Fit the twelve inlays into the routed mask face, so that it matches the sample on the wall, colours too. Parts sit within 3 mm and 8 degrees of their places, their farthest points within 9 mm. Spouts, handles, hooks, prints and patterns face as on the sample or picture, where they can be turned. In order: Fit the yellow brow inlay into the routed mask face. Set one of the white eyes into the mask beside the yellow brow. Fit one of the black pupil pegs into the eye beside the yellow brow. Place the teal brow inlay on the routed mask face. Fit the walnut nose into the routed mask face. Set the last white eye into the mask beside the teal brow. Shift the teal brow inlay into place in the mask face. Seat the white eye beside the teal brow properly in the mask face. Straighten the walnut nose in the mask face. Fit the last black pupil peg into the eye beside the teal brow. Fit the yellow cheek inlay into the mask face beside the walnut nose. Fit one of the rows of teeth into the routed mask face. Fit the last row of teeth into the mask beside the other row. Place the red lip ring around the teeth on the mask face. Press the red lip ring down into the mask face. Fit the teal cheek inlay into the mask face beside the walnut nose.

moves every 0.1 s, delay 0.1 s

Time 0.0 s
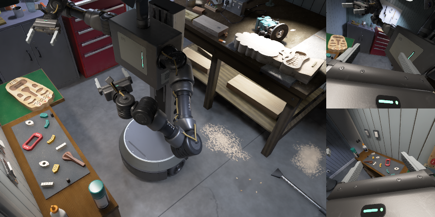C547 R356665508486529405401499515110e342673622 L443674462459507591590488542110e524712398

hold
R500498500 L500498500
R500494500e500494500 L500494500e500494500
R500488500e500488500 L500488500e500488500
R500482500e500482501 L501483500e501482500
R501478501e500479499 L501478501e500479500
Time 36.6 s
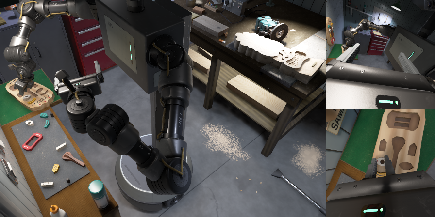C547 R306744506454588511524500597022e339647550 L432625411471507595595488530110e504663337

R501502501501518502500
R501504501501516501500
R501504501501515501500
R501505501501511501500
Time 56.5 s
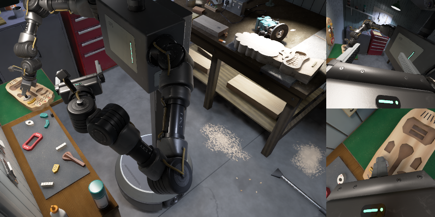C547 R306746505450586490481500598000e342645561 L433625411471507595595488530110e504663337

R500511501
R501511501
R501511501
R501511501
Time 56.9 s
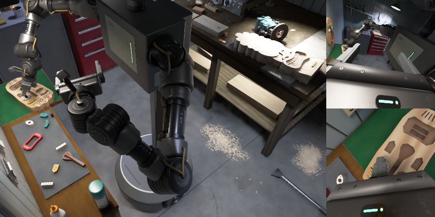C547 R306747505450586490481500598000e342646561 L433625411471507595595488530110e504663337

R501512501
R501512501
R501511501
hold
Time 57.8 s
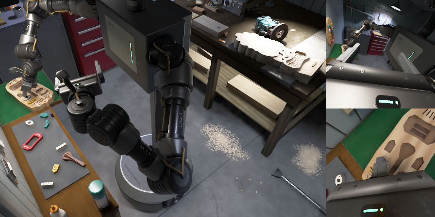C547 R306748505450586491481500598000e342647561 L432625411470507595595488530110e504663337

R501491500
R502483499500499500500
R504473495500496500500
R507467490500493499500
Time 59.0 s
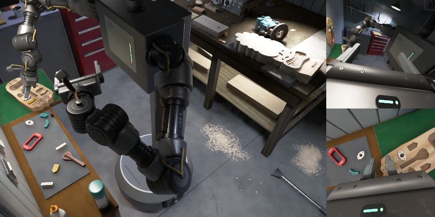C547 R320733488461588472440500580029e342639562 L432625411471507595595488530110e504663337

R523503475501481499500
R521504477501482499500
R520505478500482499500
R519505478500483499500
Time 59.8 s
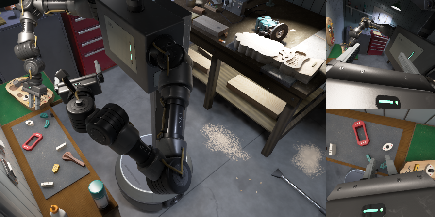C547 R338736468481589459409500541029e338642550 L432625411471507595595488530110e504663337

R519514480501484499500
R516516484500487499500
R511517489500491500500
R507515493500494500500
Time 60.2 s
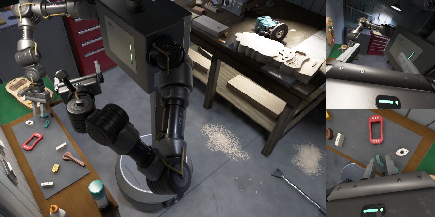C547 R345742460491590457402500520029e338645542 L432625411471507595595488530110e504663337

R504512496
R502508498500498500500
hold
R500501500
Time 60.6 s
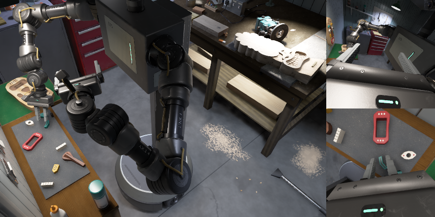C547 R347747458494590457401500514029e338649539 L432625411471507595595488530110e504663337

hold
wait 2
R501505500500501500500
R502510499500502500500
R503515499500503500500
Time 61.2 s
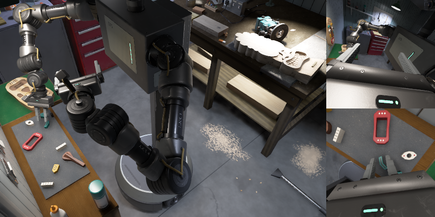C547 R347748458494590457401500514029e338649539 L432625411471507595595488530110e504663337

R502516498500504500500
R501515499
R501513500
R500510500
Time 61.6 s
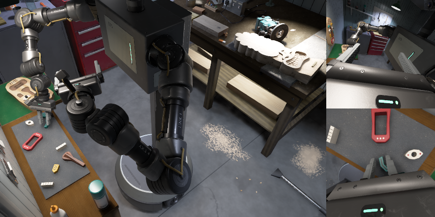C547 R348754458492590457402500518029e339654537 L432625411471507595595488530110e504663337

R500507500
R500504500
hold
hold
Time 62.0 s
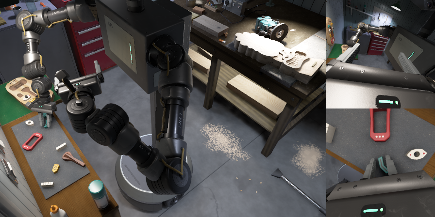C547 R348757458492590457402500518029e339656536 L432625411471507595595488530110e504663337

R500499500500500500471
hold
hold
hold
hold
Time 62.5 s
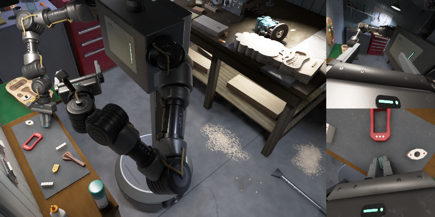C547 R348757458492590457402500518012e339656536 L432625411471507595595488530110e504663337

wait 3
R500493501
R500485501e497487502
R499473502500501500500
R498466505500502500500
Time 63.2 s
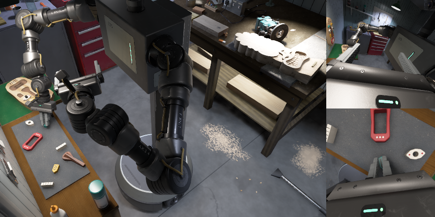C547 R348754458492590457402500518012e339654537 L432625411471507595595488530110e504663337

R493461516500506500500
R488463529500511500500
R483472541500516500500 L500500501
R480482548500518500500
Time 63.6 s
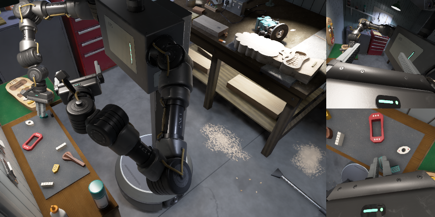C547 R346740464488590458403500526012e338645545 L432625411471507595595488530110e504663337

R480491547500518500500e510488542
R481496544500517500500e512492536
R482499543501517500500
R483501543501516500500
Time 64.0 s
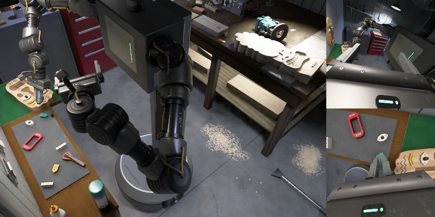C547 R338735482478590461413500549012e342640562 L432625411471507595595488530110e504663337

R482503543500517500500
R482505543500516500500
R483510542500516500500
R484516539501515500500
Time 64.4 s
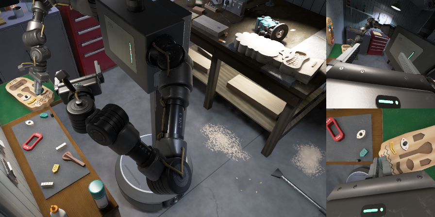C547 R331736499471590468426500568012e348639576 L432625411471507595595488530110e504663337

R487521530500512500500
R491523521500508500500
R495522513500505500500
R498518507
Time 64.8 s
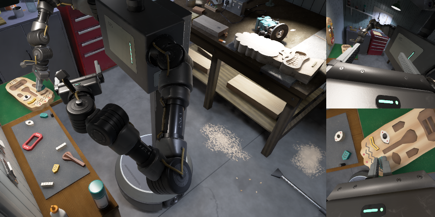C547 R325744512466590473439500579012e352642582 L432625411471507595595488530110e504663337

R499513503
R500508501e497501495
hold
R500501499
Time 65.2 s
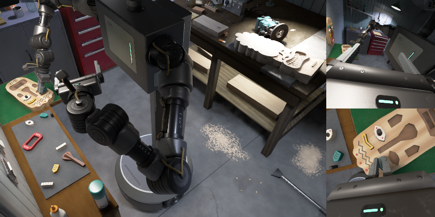C547 R325750514465590474441500580012e351644580 L432625411471507595595488530110e504663337

hold
hold
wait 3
R500501500
R500502500
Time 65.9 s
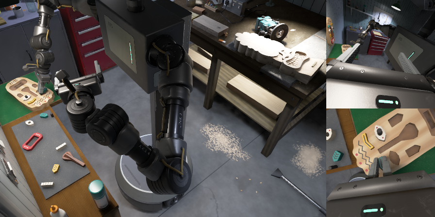C547 R325750514465590474440500580012e351644580 L432625411471507595595488530110e504663337

R499503500
R499504500
R500504500
R502503501
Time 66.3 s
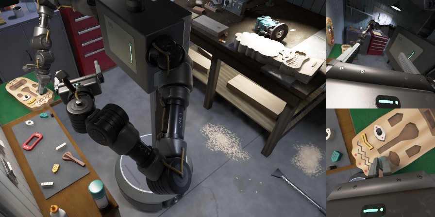C547 R324751514465590474441500580012e351644579 L432625411471507595595488530110e504663337

hold
R501503500
R500504500
R500507500
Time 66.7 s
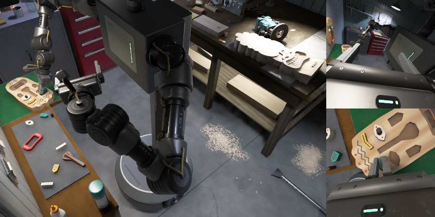C547 R325751514465590474441500580012e351644579 L432625411471507595595488530110e504663337

R501509500
R501511500
R501511501
hold
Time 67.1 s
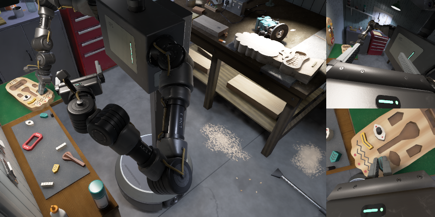C547 R325752514464590474441500581013e351645579 L433625411471507595595488530110e504663337

hold
hold
R501503500501500499510
R501500500
hold
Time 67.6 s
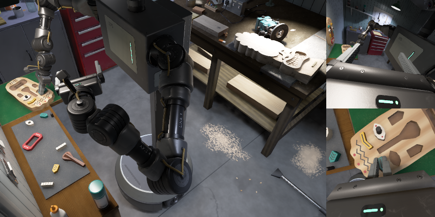C547 R325753514464590474441500581012e351646579 L433625411470507595595488530110e504663337

R500498500
R500491500
R501483499500501500500
R506474492500503499500
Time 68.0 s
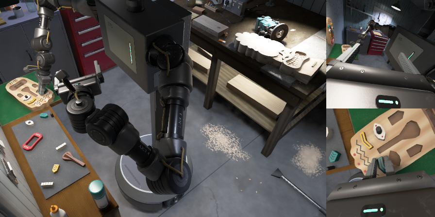C547 R325752514465590474441500581022e351645579 L432625411471507595595488530110e504663337

R511470483501505498500
R520473469502509497500
R527481458503512496511e471494445
R532488451503514495500e466495424
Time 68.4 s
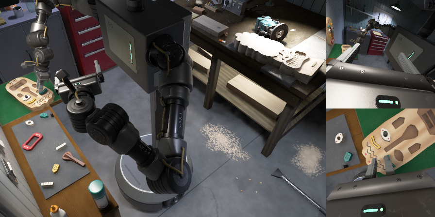C547 R329741508465591478447500585022e349641576 L432625411471507595595488530110e504663337

R532493451503515494500
R534496451503516494500
R535497450503516494500
R535498450503516494500
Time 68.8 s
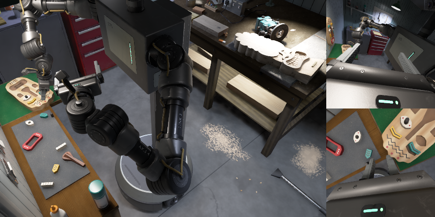C547 R342738489469594487465501593033e337640545 L432626411471507595595488530110e504663337

R535499450502516494500e505499415
R535500449502516494500e511493418
R535501450501515494500e516490425
R535501450501515494500e520496434
